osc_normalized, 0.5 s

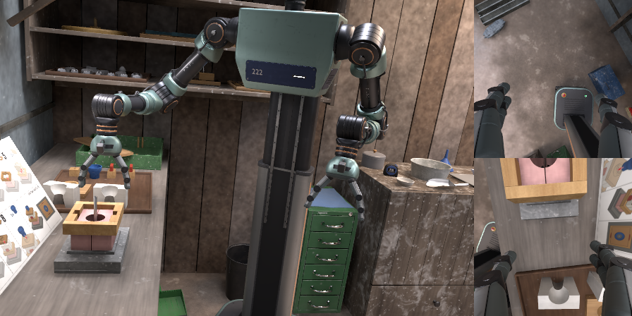R 430 -419 949, 11 6 -99, 51 -86 1, 116, tips 0 -67 148, 12 65 148, -12 66 148. L 270 250 977, 30 0 -95, 0 -100 0, 126, tips 0 75 145, 12 -74 147, -12 -74 147. Base. Camera 1341 369 1377, -90 -36 -26, -39 91 10

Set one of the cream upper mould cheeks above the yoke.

[-0.608, -0.402, -0.088, -0.178, 0.326, -0.040, -0.92, 0.000, -0.023, -0.015, 0.000, 0.025, -0.010, 0.000, 0.023, -0.010, 0.000, 0.000, 0.000, 0.000, 0.000, 0.000, -1.00, 0.000, 0.000, 0.000, 0.000, 0.000, 0.000, 0.000, 0.000, 0.000, 0.000, 0.000, 0.000]
